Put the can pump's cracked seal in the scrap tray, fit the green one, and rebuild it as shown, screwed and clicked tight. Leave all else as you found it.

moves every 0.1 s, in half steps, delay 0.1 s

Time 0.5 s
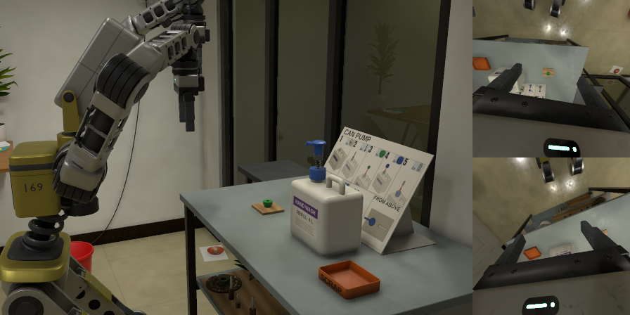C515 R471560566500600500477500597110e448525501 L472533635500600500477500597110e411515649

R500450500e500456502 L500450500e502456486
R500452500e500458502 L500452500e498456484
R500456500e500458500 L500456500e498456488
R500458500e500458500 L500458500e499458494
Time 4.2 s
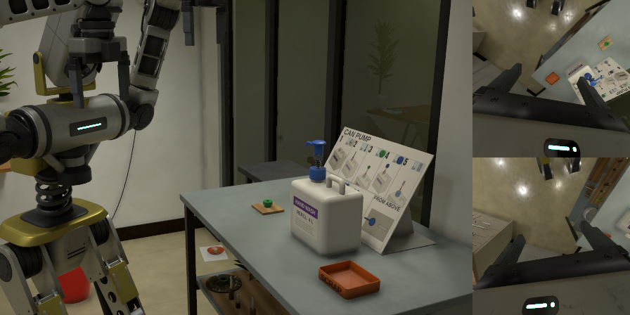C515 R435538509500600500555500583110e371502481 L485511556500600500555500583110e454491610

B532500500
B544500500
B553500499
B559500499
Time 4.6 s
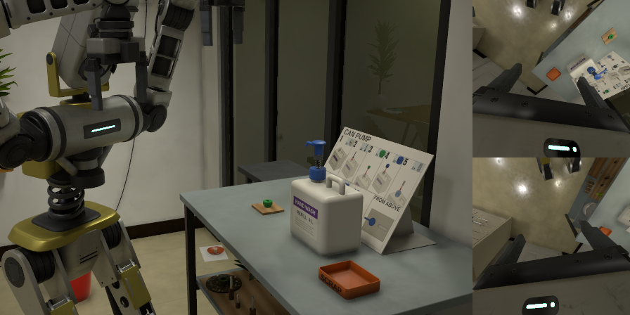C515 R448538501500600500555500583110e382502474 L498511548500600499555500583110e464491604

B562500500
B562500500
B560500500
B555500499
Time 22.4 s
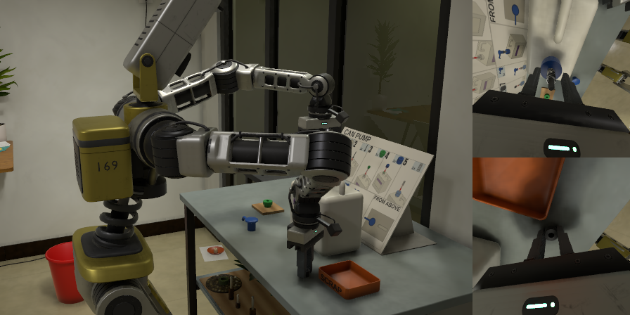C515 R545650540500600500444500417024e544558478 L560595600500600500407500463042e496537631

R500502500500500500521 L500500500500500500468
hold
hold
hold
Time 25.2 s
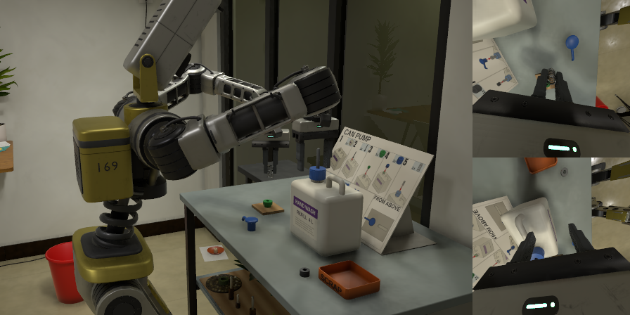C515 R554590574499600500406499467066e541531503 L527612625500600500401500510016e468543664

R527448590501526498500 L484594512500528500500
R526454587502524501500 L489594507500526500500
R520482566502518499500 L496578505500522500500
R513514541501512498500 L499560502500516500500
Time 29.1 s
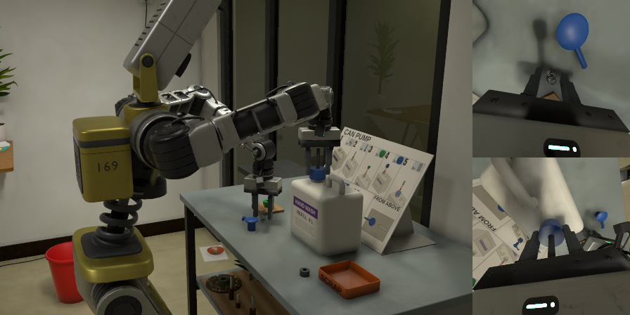C515 R560603600500600500400500492045e536542532 L523648629500600500408500539037e470560665

R500496500502412501500 L502442509500500500519e488464505
R500496500502396501500 L509446540e478468510
R500496500500394500500 L515466575
R500496500500394500500 L521484596
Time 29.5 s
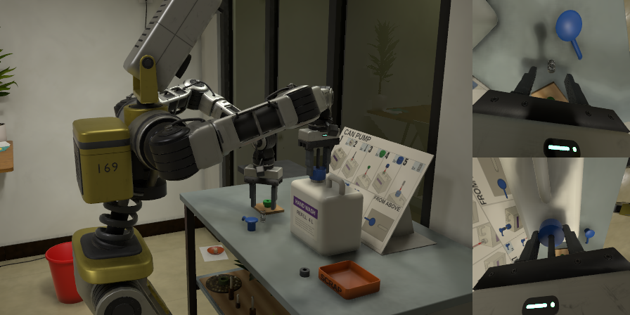C515 R560603600500600500418500443045e537544532 L524639632500600500408500539056e467554666

R500496500500396500500 L521498596
R500496500500396500500e501498498 L515510575
R500496500500394500500 L510516549
R500496500500394500500 L505514526
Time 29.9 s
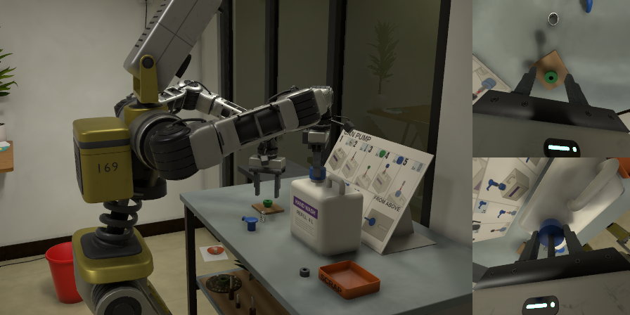C515 R560603600500600500482500402045e537545532 L528638652500600500408500539056e463556668

R500496500500396500500 L503508511
R500496500502396501500
R500496500502394501500
R500496500500394500500
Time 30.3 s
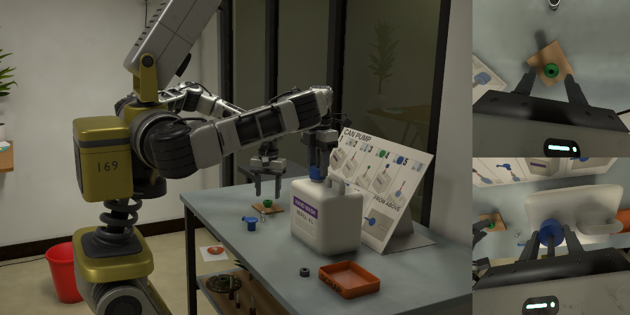C515 R560603600500600500558500418045e538546531 L529640655500600500408500539056e463557668

R500496500500396500500
R500496500502396501500
R500496500500394500500
R500496500500394500500
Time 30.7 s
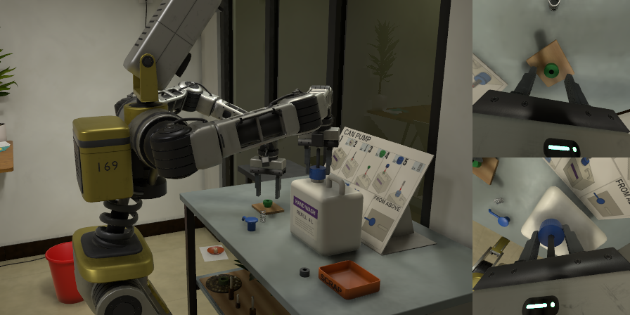C515 R560603600500600500599500484045e538548531 L529640655500600500408500539056e463557668

R500496500500394500500
R500496500500394500500
R500496500500396500500
R500496500500396500500
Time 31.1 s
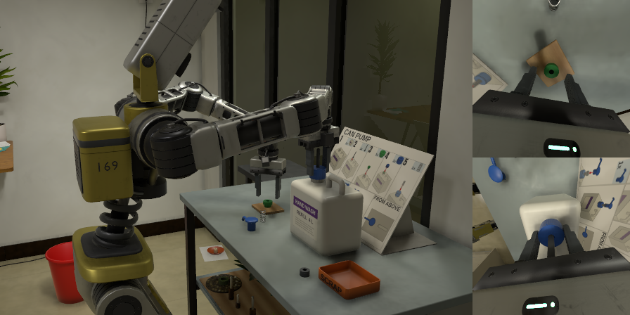C515 R561603600500600500580500560045e538549531 L529640655500600500408500539056e463557668

R500496500500394500500
R500496500500394500500
R500496500500396500500
R500496500500396500500
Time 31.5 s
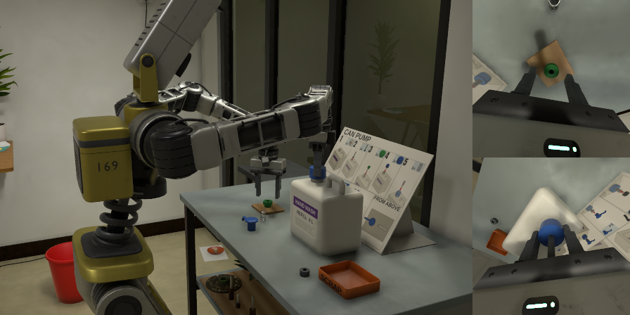C515 R561603600500600500514500599045e539550531 L529640655500600500408500539056e463557668

R500496500500394500500
R500496500500394500500
R500496500500400500500
R500496500500428500500
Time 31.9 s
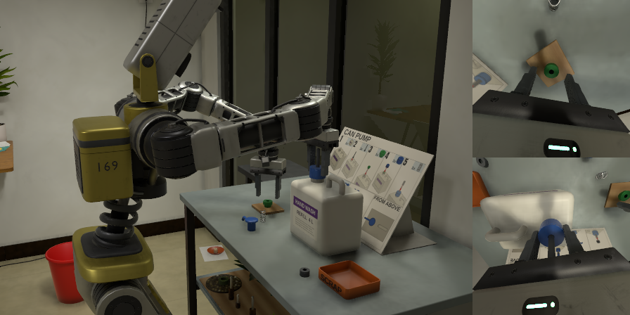C515 R561602600500600500439500579045e539551531 L529640655500600500408500539056e463557668

R500496500500460500512
R500496500500482500500
hold
hold
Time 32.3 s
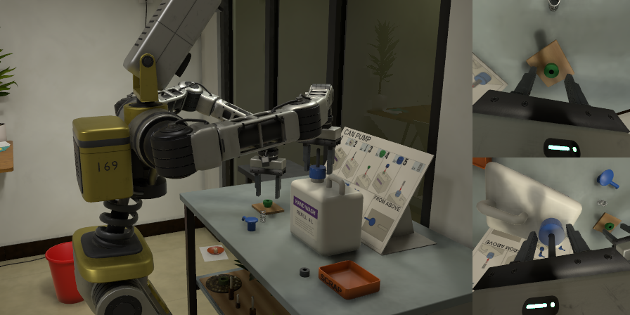C515 R561602600500600500414500552057e539551531 L529639655500600500408500539056e463557668

R500502500500508500500
R500500500500544500500
R501500498500582500500
R500500500500600500500
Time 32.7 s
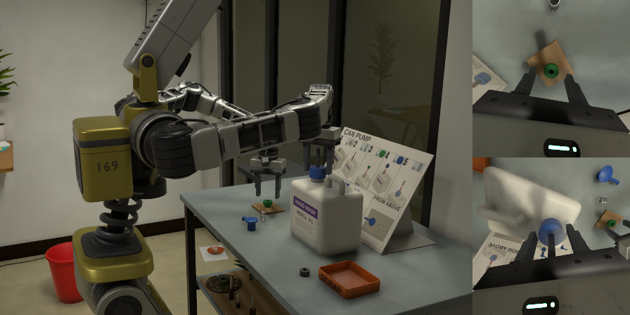C515 R561602600500600500422500563057e539551531 L529640655500600500408500539056e463557668

R500500500500604500500e499490504
R498500499500604500500
R500500500500604500500
R500500500499604502500 L500500500
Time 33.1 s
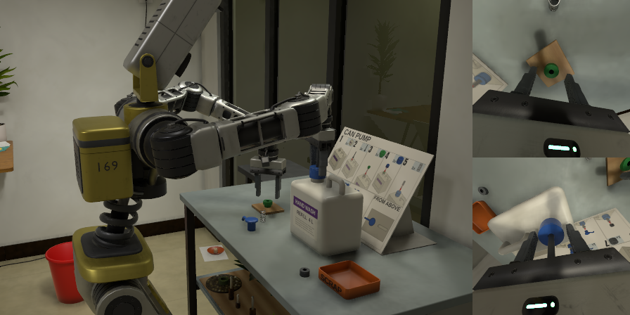C515 R560602600500600500488500599057e539550531 L529640655500600500408500539056e463557668

R500500500500604500500
R500500500500604500500
R500500500500602500500
R500500500500602500500
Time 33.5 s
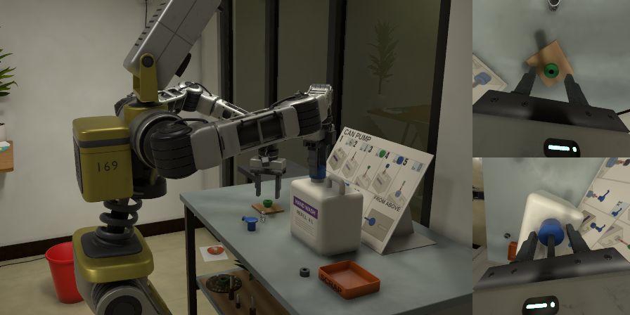C515 R561602600500600500562500579057e538549531 L529640655500600500408500539056e463557668

R500500500500604500500
R500500500500604500500
R500500500500604500500
R500498500500604500500
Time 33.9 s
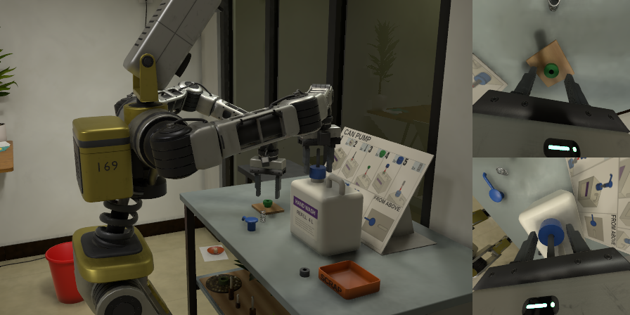C515 R560602600500600500599500512057e538548531 L529640655500600500408500539056e463557668

R500498500500604500500
R500500500500602500500e498488501
R500500500500598500500
R500500500500572500500
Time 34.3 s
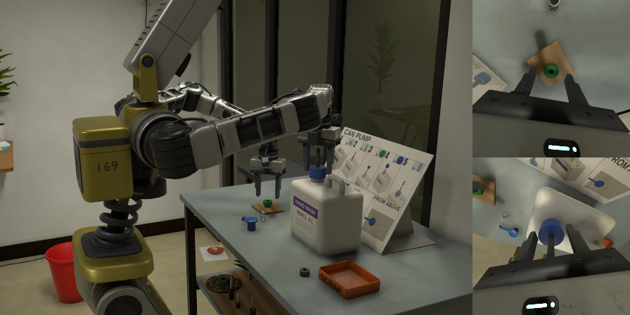C515 R560602600500600500579500439057e538547531 L529640655500600500408500539056e463557668

R500500500500540500500
R500500500500516500500
hold
hold
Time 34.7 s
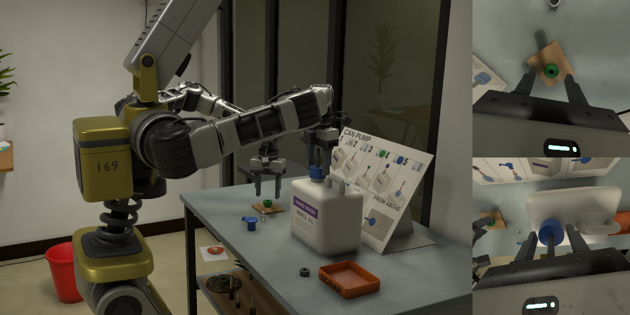C515 R560602600500600500552500414057e538546531 L529640655500600500408500539056e463557668

R501500498500500500460
R501500498500500500460
R500500500500500500460
hold
R500500500500500500460
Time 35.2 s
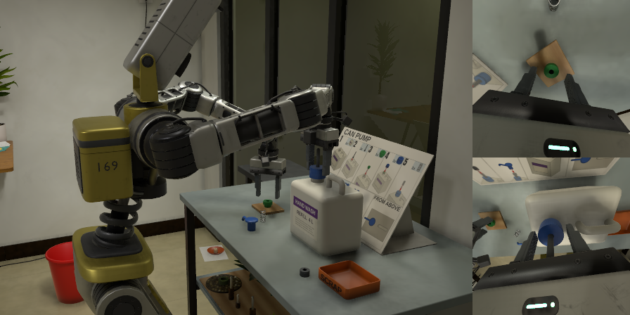C515 R561602600500600500552500414053e538546531 L529640655500600500408500539056e463557668

R500500500500500500490
R500500500500500500490
R500500500500500500490
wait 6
R500502500
hold
hold
R500502500500456500500
R500502500500412500500
R500502500500398500500
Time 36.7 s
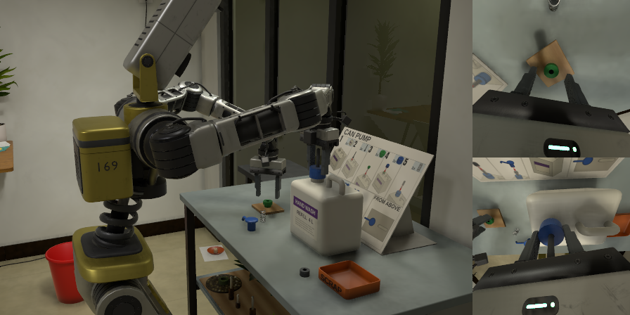C515 R560602600500600500562500422046e538546531 L529640655500600500408500539056e463557668

R500502500500396500500
R500502500500396500500
R500502500500396500500
R500502500500394500500
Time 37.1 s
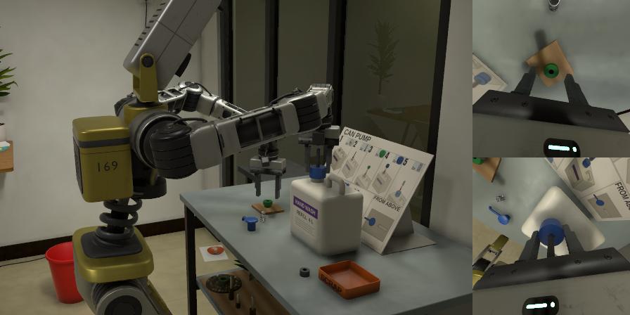C515 R560602600500600500599500487046e538547531 L529640655500600500408500539056e463557668

R500502500500394500500
R500502500500396500500
R500502500500396500500
R500502500500394500500
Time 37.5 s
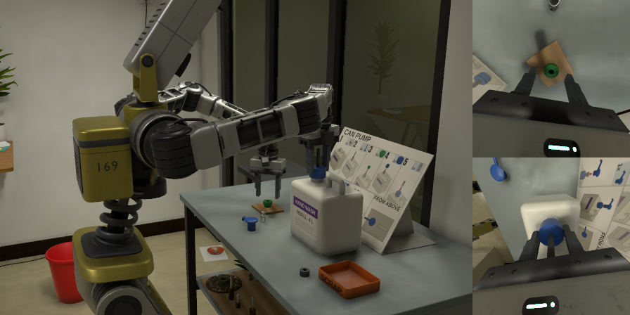C515 R560602600500600500579500561046e538549531 L529640655500600500408500539056e463557668

R500502500500394500500
R500502500500396500500
R500502500500396500500
R500502500502396501500
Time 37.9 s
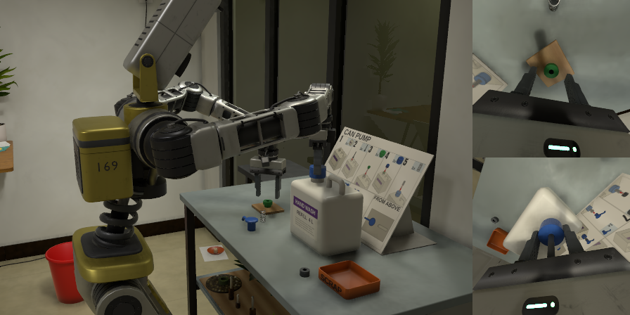C515 R561601600500600500513500599046e538550531 L529640655500600500408500539056e463557668

R500502500500394500500
R500502500500394500500
R500502500500400500500
R500502500500428500500
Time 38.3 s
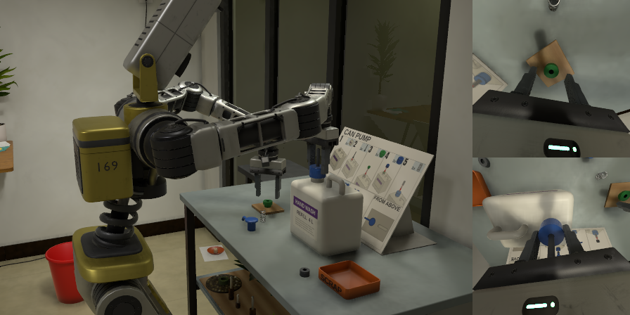C515 R561601600500600500439500579046e539551531 L529640655500600500408500539056e463557668

R500502500499460502512
R500504500500482500500
R500502500
hold
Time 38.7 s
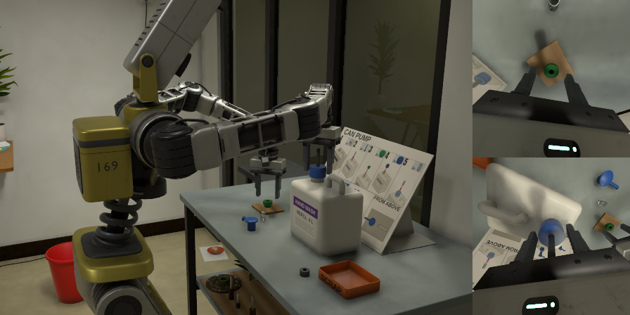C515 R560602600500600500414500552058e539551531 L529640655500600500408500539056e463557668

R500498500500508500500
R500500500500544500500
R500500500500582500500
R500500500500600500500
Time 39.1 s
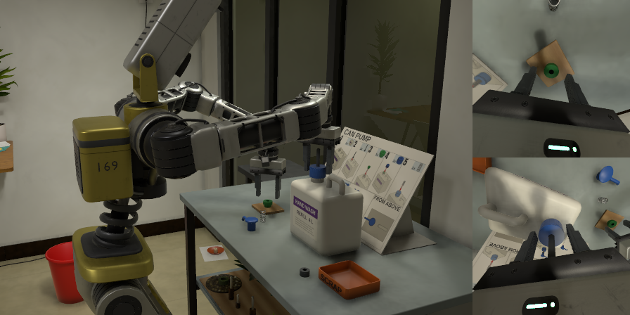C515 R561602600500600500422500563058e539551531 L529640655500600500408500539056e463557668

R499500502502604501500
R500500500502604501500e501490498
R500500500500604500500
R500498500500604500500
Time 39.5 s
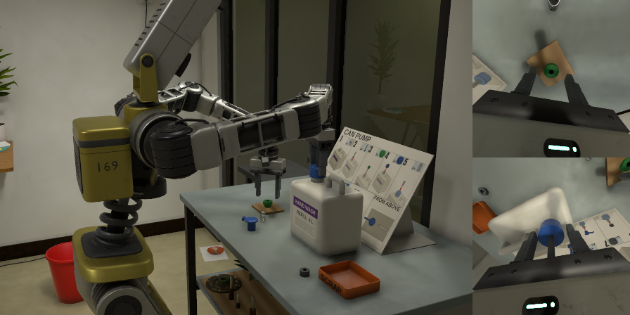C515 R561602600500600500488500599058e539550531 L529640655500600500408500539056e463557668

R500500500500602500500
R500500500500602500500
R500500500500604500500
R500500500500604500500
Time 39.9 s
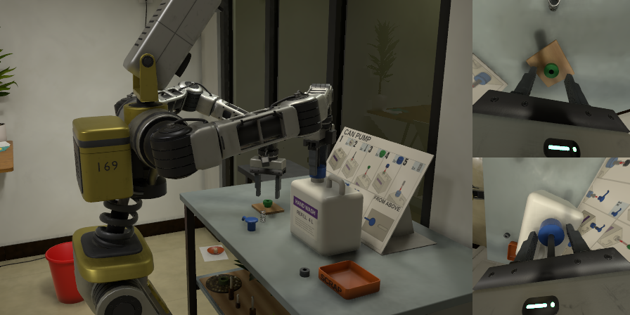C515 R560602600500600500561500579058e538549531 L529640655500600500408500539056e463557668

R500500500500604500500
R500500500500604500500
R500500500500604500500
R500500500500604500500
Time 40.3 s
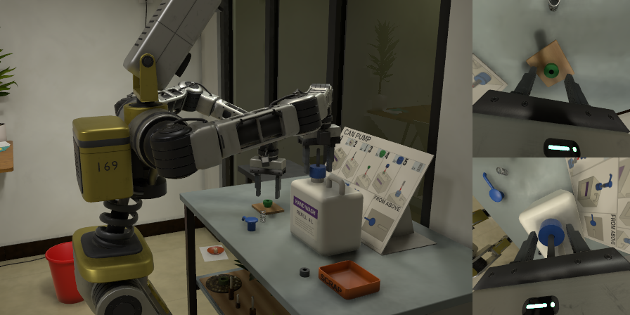C515 R560602600500600500599500512058e538548531 L529640655500600500408500539056e463557668

R500500500500602500500
R500500500500602500500
R500500500500598500500
R500500500500572500500
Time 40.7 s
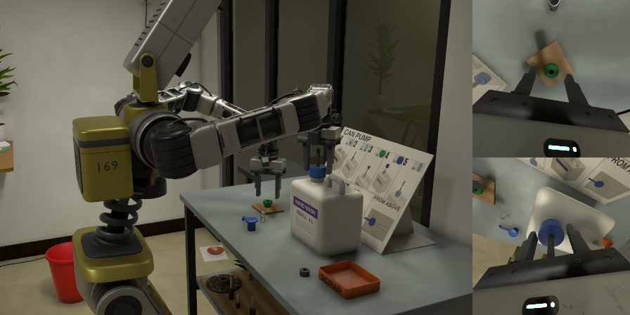C515 R560602600500600500579500439058e538547531 L529640655500600500408500539056e463557668

R500500500500540500500e498490501
R500500500500518500500
hold
hold
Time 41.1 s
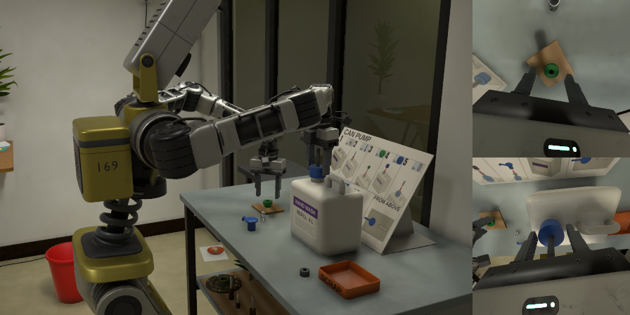C515 R560602600500600500551500414058e538546531 L529640655500600500408500539056e463557668

R500500500500498500460
R500500500500498500460
R500500500500500500460
hold
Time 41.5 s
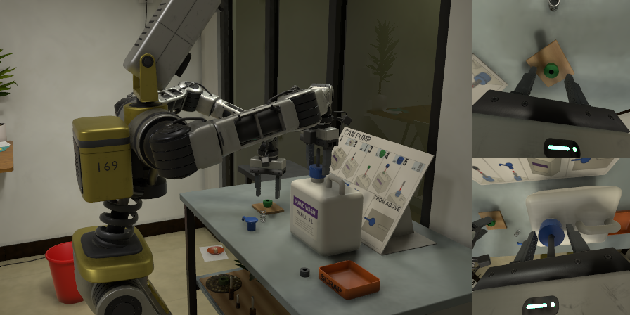C515 R560602600500600500552500414058e538546531 L529640655500600500408500539056e463557668

hold
R500500500500500500460
R500500500500500500490
R500500500500500500490
R500500500500492500490
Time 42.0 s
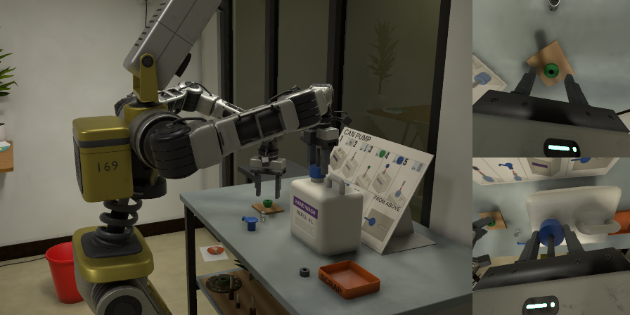C515 R560602600500600500552500414046e538546531 L529640655500600500408500539056e463557668

R500500500500456500500
R500500500500418500500
R500498500500400500500
R500498500500396500500
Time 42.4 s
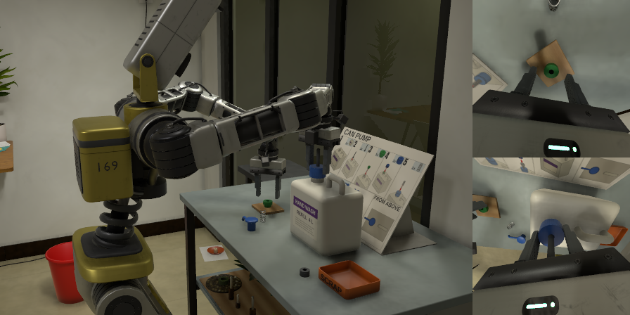C515 R560602600500600500576500435046e538546531 L529640655500600500408500539056e463557668

R500498500500396500500
R500498500500396500500
R500498500500396500500
R500498500500396500500
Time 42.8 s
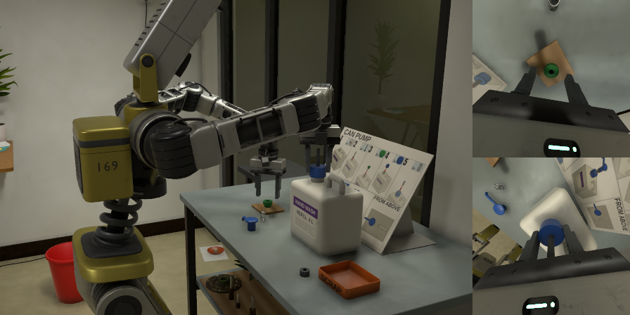C515 R560601600500600500600500508046e538548531 L529640655500600500408500539056e463557668

R500498500502398501500
R500498500502398501500
R500496500500396500500
R500496500500396500500
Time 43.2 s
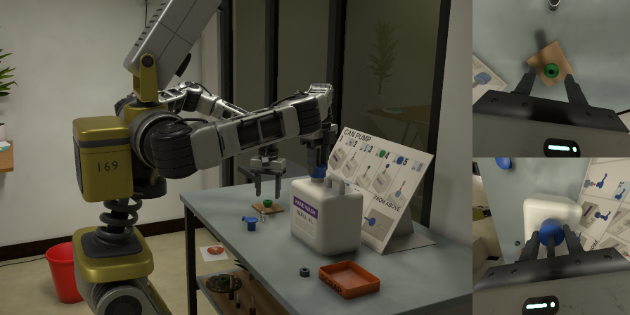C515 R560601600500600500566500576046e538549531 L529640655500600500408500539056e463557668

R500496500500396500500
R500496500500396500500
R500496500500396500500
R500496500502396501500
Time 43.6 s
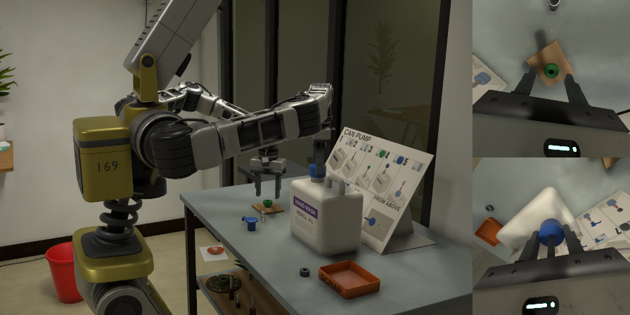C515 R560601600500600500493500600046e538550531 L529640655500600500408500539056e463557668

R500496500502396501500
R500496500500402500500
R500496500500430500500
R500496500500460500500
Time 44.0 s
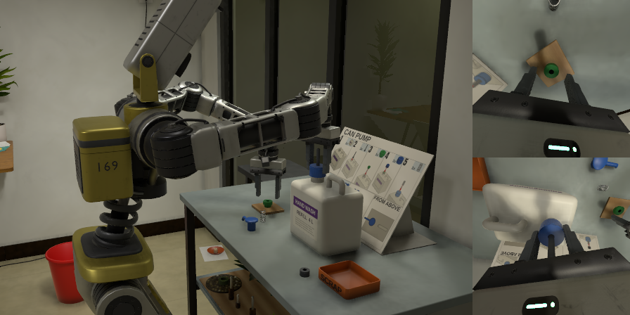C515 R561601600500600500425500567046e538551531 L529640655500600500408500539056e463557668

R500500500500482500500
hold
hold
R500488500
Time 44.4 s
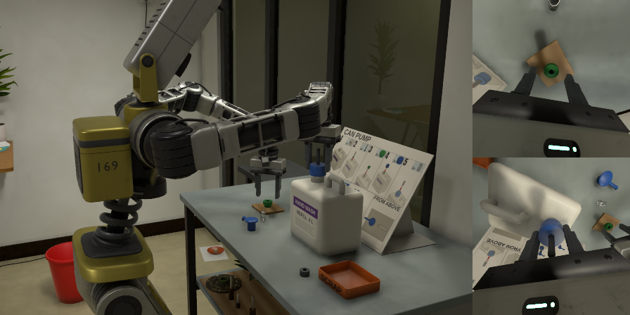C515 R561600600500600500414500551046e538550531 L529640655500600500408500539056e463557668

R500474500
R500460500
R500450500
R500444500
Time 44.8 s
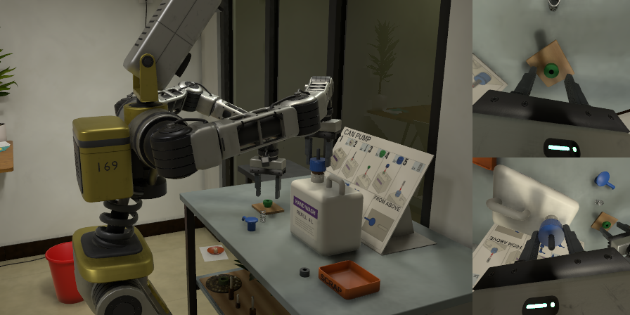C515 R561595600500600500414500552046e538548532 L529640655500600500408500539056e463557668

R500440500
R498440499
R497442497
R487450481500504500500
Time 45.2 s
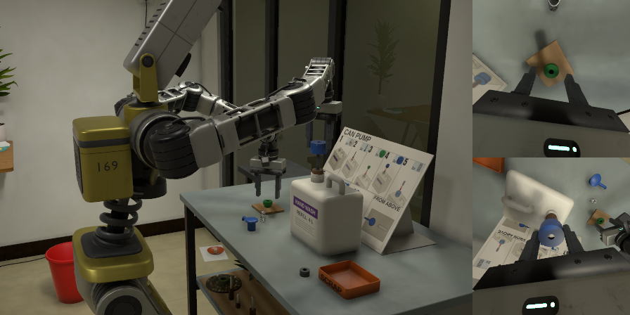C515 R561582600500600500414500552046e535542534 L529640655500600500408500539056e463557668

R476466463500508500500
R464504445500512500500e531492424
R453538434499514502500
R449556426499514502500
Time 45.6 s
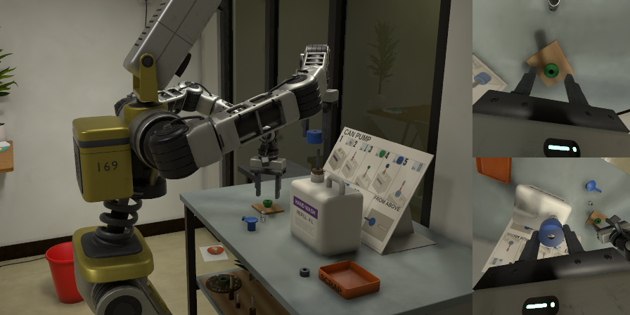C515 R556576593501600500417501556046e538538524 L529640655500600500408500539056e463557668

R449558426499516502500
R450560429499516502500
R451564433499516502500
R456574439499516502500
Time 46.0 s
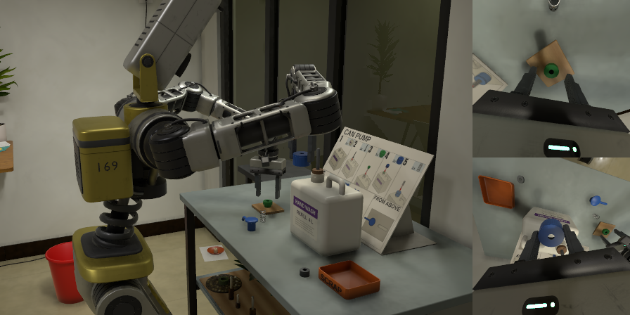C515 R545588577501600500424500565046e544542505 L529640655500600500408500539056e463557668

R460580444499518502500
R466586452499518502500
R472592460499516502500e502536465
R480596471500516500500
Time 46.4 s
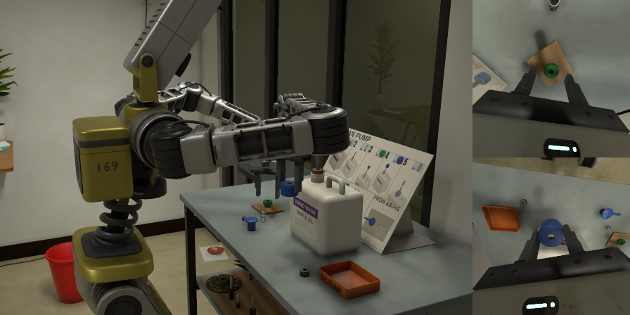C515 R536606565500600500434500575046e546551493 L529640655500600500408500539056e463557668

R485600479500516500500
R491602487500516500500
R495600494500514500500
R498584499500512500500
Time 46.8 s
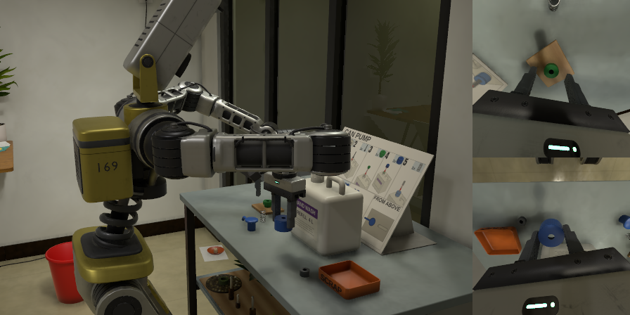C515 R533628559500600500443500582046e546561490 L529640655500600500408500539056e463557668

R500562500500508500500
R502536501500504500500
R502516501501502498500
R500506500
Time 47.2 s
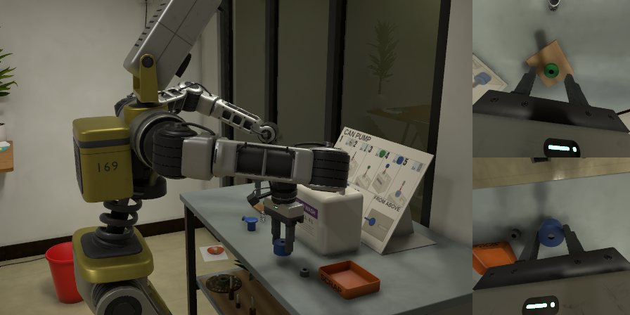C515 R533642559500600500449500586046e546568491 L529640655500600500408500539056e463557668

hold
hold
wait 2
R500510500
R500522500
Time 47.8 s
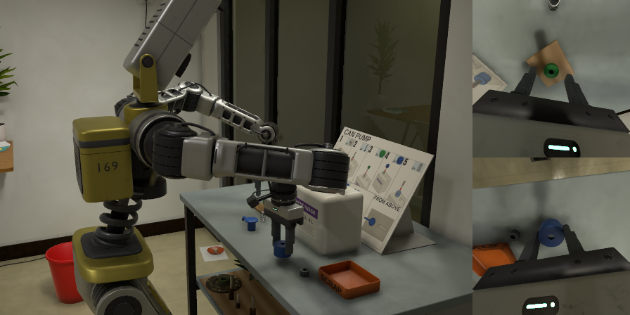C515 R533643559500600500449500586046e546569491 L529640655500600500408500539056e463557668

R500526500
R500520500
R500512500
R500506500
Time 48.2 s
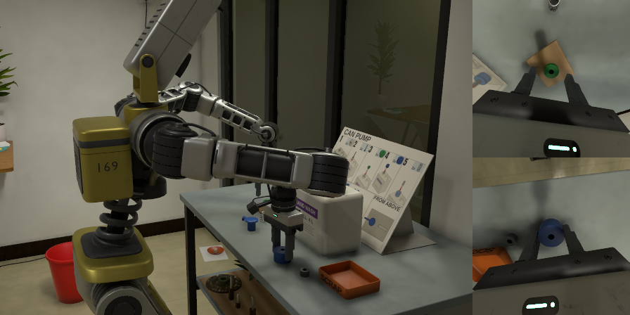C515 R533647559500600500449500586046e546571492 L529640655500600500408500539056e463557668

hold
R500504500500500500520
hold
R500502500
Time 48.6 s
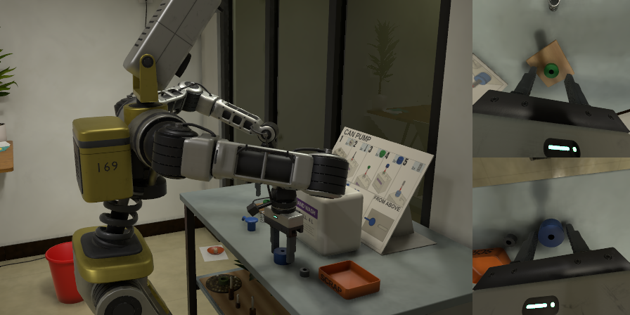C515 R533648559500600500449500586066e546571492 L529640655500600500408500539056e463557668

hold
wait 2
R500494500
R500468500
R500438500500500500486
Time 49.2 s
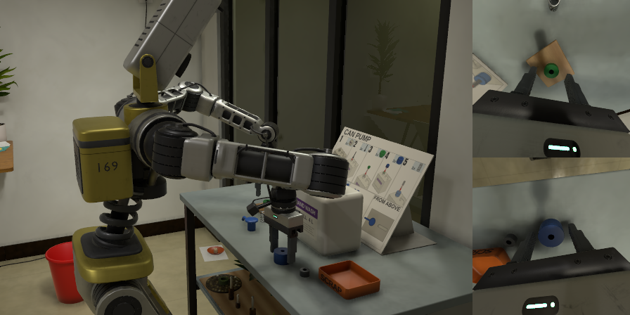C515 R532647559500600500449500586066e546571492 L529640655500600500408500539056e463557668

R500414500
R500400500e502444492
R505394506e501440496 Le500502500
R511396514e499444502
